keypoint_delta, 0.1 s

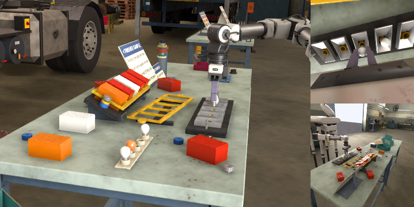R 226 349 1470, 0 100 0, 22 0 98, 24. Base. Camera 427, 1 25 97, 100 -4 0

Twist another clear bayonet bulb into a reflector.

R499504500501500505499500494 B500500500
